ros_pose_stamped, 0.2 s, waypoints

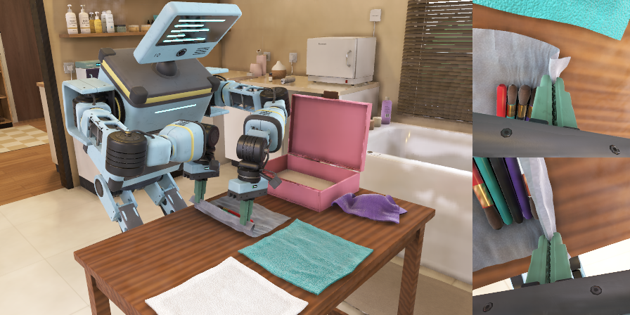R 341 -53 767, -2 -16 -99, -5 -99 16, 2. L 551 -60 766, -1 -15 -99, -5 -99 15, 2. Base. Camera 1265 -785 1287, -68 66 -31, 70 71 -3
right_pose: {position: {x: 0.3408, y: -0.0534, z: 0.7675}, orientation: {x: 0.996, y: -0.027, z: -0.005, w: 0.082}}
right_gripper: {position: 0.0019}
left_pose: {position: {x: 0.5511, y: -0.0600, z: 0.7657}, orientation: {x: 0.997, y: -0.027, z: -0.005, w: 0.075}}
left_gripper: {position: 0.0019}
base: {forward: 0.0000, left: 0.0000, turn_left: 0.000}

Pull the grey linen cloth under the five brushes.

right_pose: {position: {x: 0.3414, y: -0.0436, z: 0.7683}, orientation: {x: 0.993, y: -0.027, z: -0.006, w: 0.113}}
right_gripper: {position: 0.0021}
left_pose: {position: {x: 0.5516, y: -0.0503, z: 0.7666}, orientation: {x: 0.994, y: -0.027, z: -0.005, w: 0.101}}
base: {forward: 0.0001, left: 0.0000, turn_left: 0.000}
